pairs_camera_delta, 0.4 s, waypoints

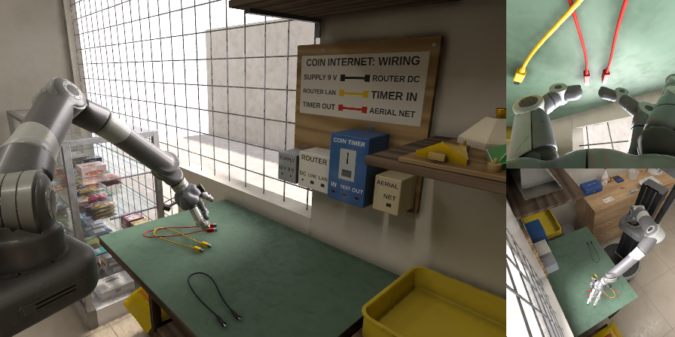R -176 204 1335, 47 77 43, -15 -42 90, 26, tips 0 -26 158, 30 125 157, 0 23 160, -30 125 157. Camera 1384, 0 -96 -27

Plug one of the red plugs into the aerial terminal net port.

position x=-1 y=+33 z=+9 rotation rx=+0.3 ry=-0.4 rz=-0.1 grip=-1 thumb thumb_x=+0 thumb_y=-1 thumb_z=+0 index index_x=+0 index_y=+0 index_z=+0 middle middle_x=+0 middle_y=+0 middle_z=+0 ring ring_x=+0 ring_y=+0 ring_z=+0
